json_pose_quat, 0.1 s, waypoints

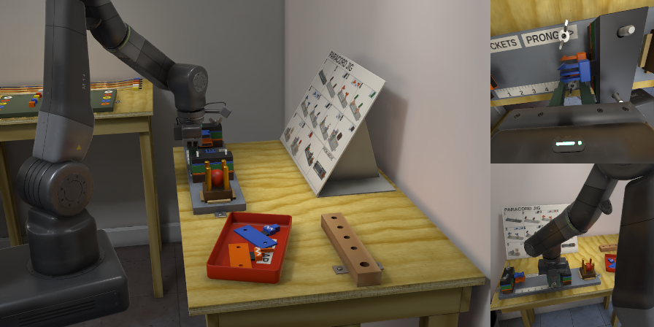R 407 125 854, 0 0 -100, -32 -95 0, 27. Base. Camera -15 -1214 1395, 36 86 -36, 92 -40 -2
{"arm": {"position": [0.407, 0.125, 0.854], "rotation": [0.002, 0.987, -0.161, 0.000], "gripper": 0.027}, "base": [0.000, 0.000, 0.000]}

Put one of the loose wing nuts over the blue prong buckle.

{"arm": {"rotation": [0.001, 0.988, -0.154, 0.000], "gripper": 0.000}}
